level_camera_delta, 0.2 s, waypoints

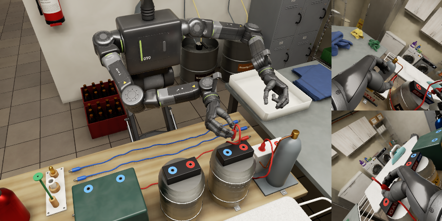R 210 663 624, 68 25 -69, -71 0 -70, 12, tips 13 31 124, 23 58 125, 7 58 125, -10 43 56, -22 42 51. L 406 679 790, -46 38 -80, -87 0 50, 30, tips 15 -24 124, 24 -69 125, 6 -69 125, -10 -40 66, -22 -39 60. Base. Camera 1002, -2 67 75, 100 3 0

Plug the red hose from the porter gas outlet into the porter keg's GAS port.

R524507493500499501489t500515495i499492497m500493497r500500500l501499501 L500500500500500500501t500500500i500500500r500501499l501500498 B500500500
